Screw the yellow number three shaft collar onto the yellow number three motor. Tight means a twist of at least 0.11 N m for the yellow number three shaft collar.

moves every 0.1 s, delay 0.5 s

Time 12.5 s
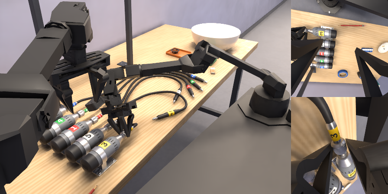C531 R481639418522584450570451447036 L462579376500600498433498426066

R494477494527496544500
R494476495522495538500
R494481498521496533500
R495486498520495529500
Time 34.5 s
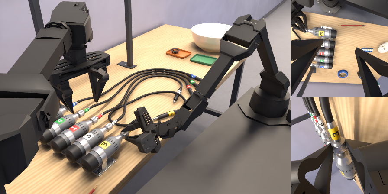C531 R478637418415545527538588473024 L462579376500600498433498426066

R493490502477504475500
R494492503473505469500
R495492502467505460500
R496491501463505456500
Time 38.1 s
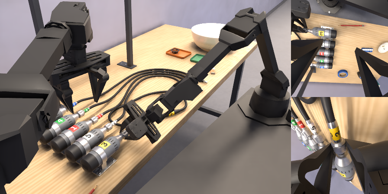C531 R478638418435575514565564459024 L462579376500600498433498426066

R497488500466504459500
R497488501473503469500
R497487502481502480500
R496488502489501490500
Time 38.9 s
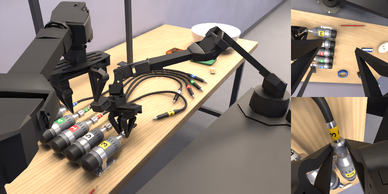C531 R480638417510592462576469443024 L462579376500600498433498426066

R495483501502500508512
R495479500506499515500
R494476499514499526500
R492471495521498537500
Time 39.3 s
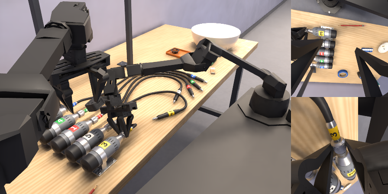C531 R480638417519587454572456446024 L462579376500600498433498426066

R492473494528498546500
R493477495533498552500
R494477495531498550500
R494477494526496544500
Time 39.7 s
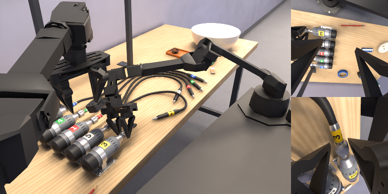C531 R480640418517588456573459445036 L462579376500600498433498426066

R495476495522495538500
R495481498520495533500
R496488499521495529500
R497491498522494528500
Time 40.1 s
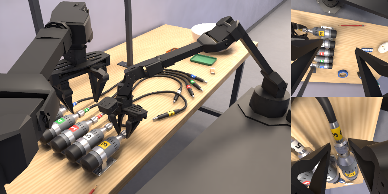C531 R479638419480597484579506440036 L462579376500600498433498426066

R497490496523494530500
R497492495524494530500
R497491494522495528500
R496486494516495521491
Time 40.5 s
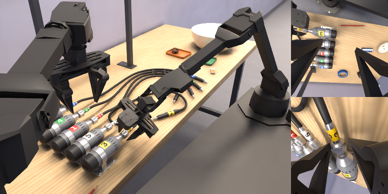C531 R478638419443582509567552447036 L462579376500600498433498426066

R493479496504497509500
R492476499493499497466
R492478501485500485500
R492478501480501479500
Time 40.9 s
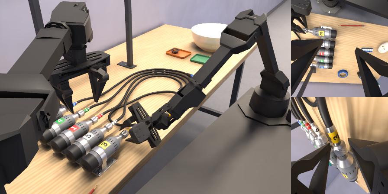C531 R478638419422558524548579462036 L462579376500600498433498426066

R492478501477501478500
R491478501476502478500
R492481501476503478500
R493486501476504477500
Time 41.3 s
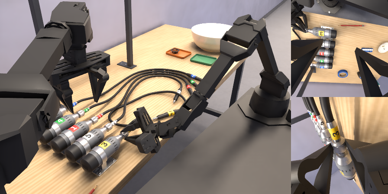C531 R478637418415545526539588473024 L462579376500600498433498426066

R494491502476505475500
R495493502472505467500
R496493502467505459500
R497492501463505455500
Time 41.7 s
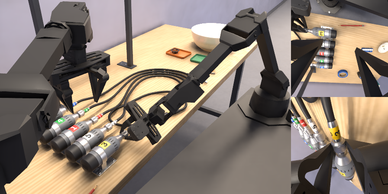C531 R478637418432572516562568461024 L462579376500600498433498426066

R497491500463505456500
R497490500469504463500
R497489501477502473504
R497487500487501488500
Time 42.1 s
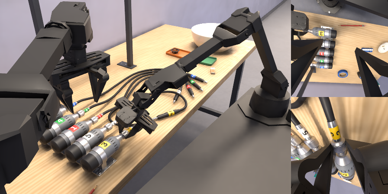C531 R478638418458591499578536448024 L462579376500600498433498426066

R496483499497500502512
R495481499508499517500
R494480498517498530500
R492474495526498542500
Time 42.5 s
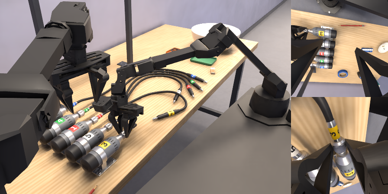C531 R479638417505594465578474443024 L462579376500600498433498426066

R492475495532498551500
R493476495532498552500
R494476495528497547500
R494476495523495540500
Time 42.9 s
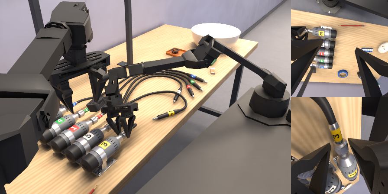C531 R480640418514590458574463444036 L462579376500600498433498426066

R494479497521495534500
R496485498520495530500
R497491498521495529500
R497490496523494529500
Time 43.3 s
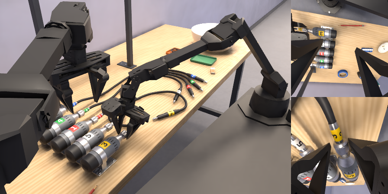C531 R478639419472595490578516440036 L462579376500600498433498426066

R496489495524494530500
R497491495523494528500
R496488494519495525491
R494482495509496515500
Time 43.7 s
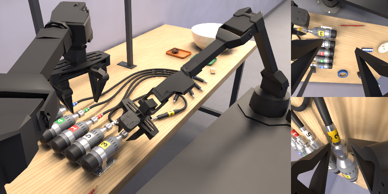C531 R478639419440579512565556449036 L462579376500600498433498426066

R491476497498498502472
R492477498488499489500
R492477499481500481500
R492476499477501478500
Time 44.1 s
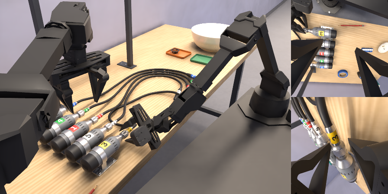C531 R478638419420554526544583466036 L462579376500600498433498426066

R492476498476501478500
R492478499475503479500
R493482499476504478500
R494487500476504476500
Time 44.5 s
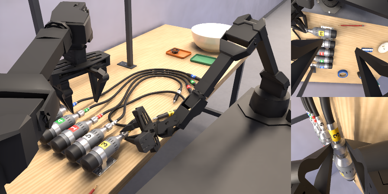C531 R477637418417549526542587472024 L462579376500600498433498426066

R495490501474505471500
R496490501468505463500
R496489500464506456500
R497488499462505455500
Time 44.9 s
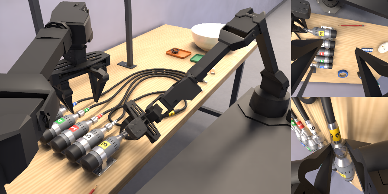C531 R478638418436575514565564459024 L462579376500600498433498426066

R497487499466504460500
R497486500473503470500
R496486501482502481500
R496486502489501491500
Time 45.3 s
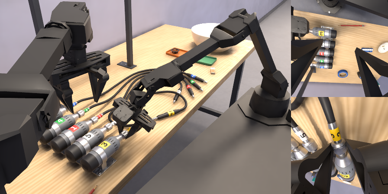C531 R479638418465593495580528447024 L462579376500600498433498426066

R495487502
hold
hold
R495482501502500508512
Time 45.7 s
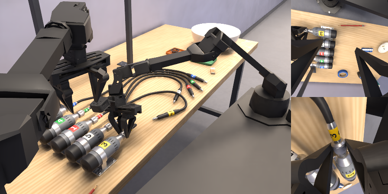C531 R480639417510592462576468444024 L462579376500600498433498426066

R494479499507499515500
R493478499515499526500
R493473495521498537500
R493474494528498547500
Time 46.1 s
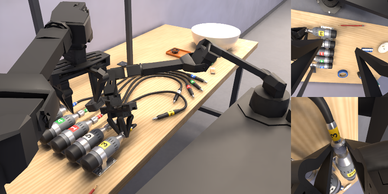C531 R480638417519587454572456446024 L462579376500600498433498426066

R493476496533498552500
R493477496531498550500
R494477495526496544500
R494476494522495538500
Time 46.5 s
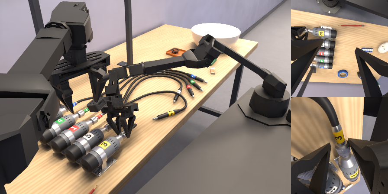C531 R479640419512591460575465443036 L462579376500600498433498426066

R495481497520495533500
R496488498521495529500
R498492497522494528500
R497490495523494530500
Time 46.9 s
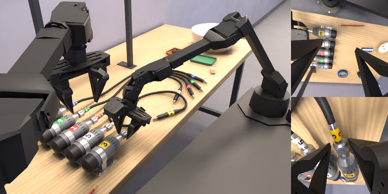C531 R478638419468594493577522440036 L462579376500600498433498426066

R497492495524494530500
R497491494522495528500
R495486494516496521491
R492478496504497509500
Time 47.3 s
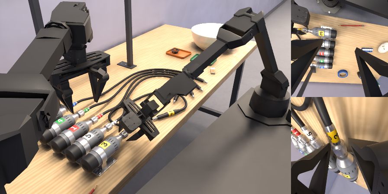C531 R478638419438577513563559450036 L462579376500600498433498426066

R491475498493499497466
R492477499484500485500
R492477499479500479500
R492477499477501478500
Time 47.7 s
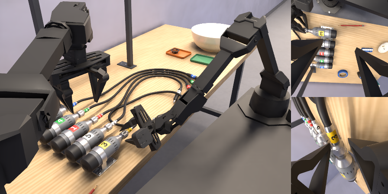C531 R478638419418551526542585468036 L462579376500600498433498426066

R492477499476501479500
R493480500476503478500
R494485500476503477500
R495490501476504474500
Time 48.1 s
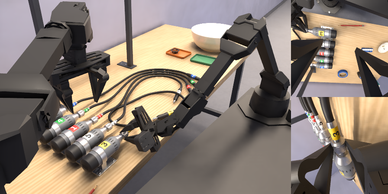C531 R477637418418551525544585471024 L462579376500600498433498426066

R496492502472505467500
R497492501467505459500
R497491500463505455500
R498490500463505456500
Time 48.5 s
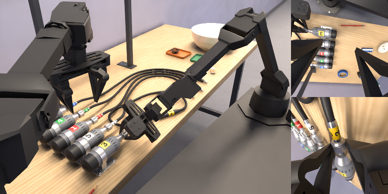C531 R478637418437577512567561457024 L462579376500600498433498426066

R498489500469503464500
R497488501477502473500
R497488502485501484500
hold
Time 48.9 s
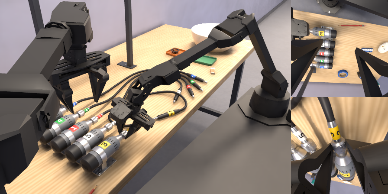C531 R479638418469595492581521445024 L462579376500600498433498426066

hold
hold
hold
R496484501502500507512
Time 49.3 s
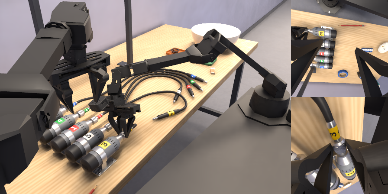C531 R479638417512591460575465444024 L462579376500600498433498426066

R496481499507499514500
R495480499514498524500
R493474496521498535500
R492474494529498546500
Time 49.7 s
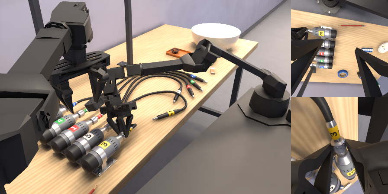C531 R479638417519587454572456446024 L462579376500600498433498426066

R492476495533498553500
R493476495531498551500
R494475494526496545500
R495477496522495538500
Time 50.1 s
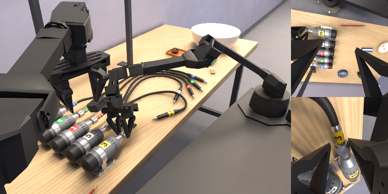C531 R479640419512591460575465443036 L462579376500600498433498426066

R496483498521495533500
R497490498521495529500
R497490497522494528500
R496488495522494529500
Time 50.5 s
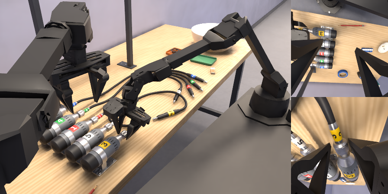C531 R478639418468594493577522440036 L462579376500600498433498426066

R496490495521494527500
R497491494519495524491
R494483494511496517500
R491475496503498509466
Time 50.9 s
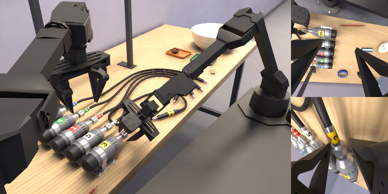C531 R478639419438577514563559450036 L462579376500600498433498426066

R491475498494499498500
R491475499488499489500
R491476499483500484500
R491476499480500481500
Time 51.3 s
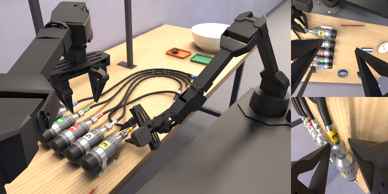C531 R478637418419553525544583466034 L462579376500600498433498426066

R491476499478501480500
R492480500477502479500
R493484501476504477500
R494489502476505475500
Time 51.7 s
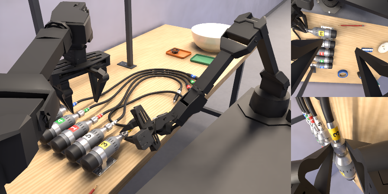C531 R477637418419554524546583468024 L462579376500600498433498426066

R495491502473505470500
R495491501470505465500
R496489501468504463500
R497488500469504463500
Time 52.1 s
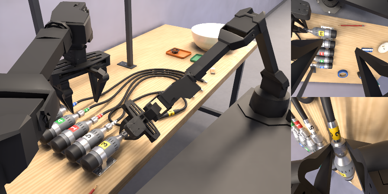C531 R478638418438577512567561458024 L462579376500600498433498426066

R497485500472503467500
R496483501476502472500
R495482501481502480500
R494480502486502488500
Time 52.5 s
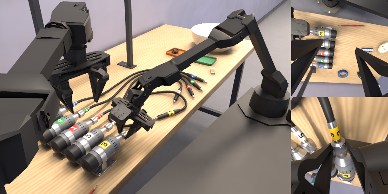C531 R478638418468594493580524445025 L462579376500600498433498426066

R492480503491502495500
R492479504
R491479504496502502500
hold
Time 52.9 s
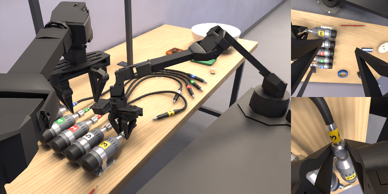C531 R480640417507593465577473443022 L462579376500600498433498426066

hold
R489470504497502506528
R488463504497502507500
R489465508498502506500
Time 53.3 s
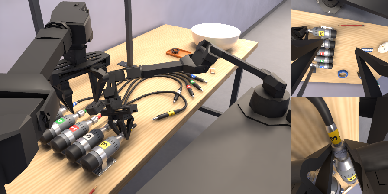C531 R480640416521587456572456446021 L462579376500600498433498426066

R492466511499501504500
R496453515
R501439521499500505500
R508431524500501507500
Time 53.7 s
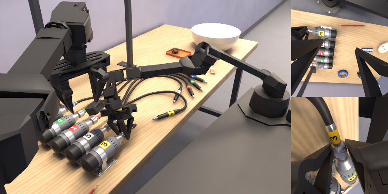C531 R480640416521587455572455447039 L462579376500600498433498426066

R516428525
R521440521
R521454515
R515466509
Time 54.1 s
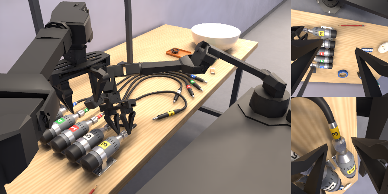C531 R480636419521586454571454447049 L462579376500600498433498426066

hold
hold
hold
hold
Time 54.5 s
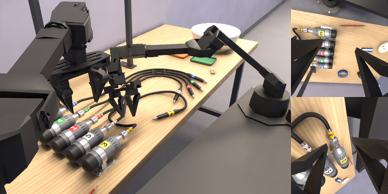C531 R484621426519587454572456446049 L462579376500600498433498426066

hold
hold
hold
hold
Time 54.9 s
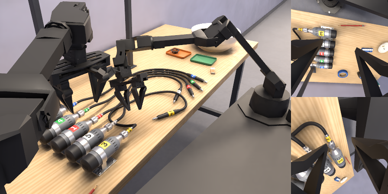C531 R488618427519587455572456446049 L462579376500600498433498426066

hold
hold
hold
hold
